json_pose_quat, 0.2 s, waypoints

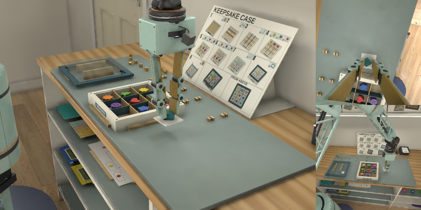R 7 -735 99, 0 -1 -100, -83 56 -1, 29. Base. Camera -879 -1059 546, 84 33 -43, 37 -93 0
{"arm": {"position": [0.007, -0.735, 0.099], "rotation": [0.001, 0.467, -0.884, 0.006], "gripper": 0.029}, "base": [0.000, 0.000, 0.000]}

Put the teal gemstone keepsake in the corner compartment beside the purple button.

{"arm": {"position": [0.014, -0.702, 0.109], "rotation": [0.000, 0.459, -0.888, 0.002], "gripper": 0.020}}
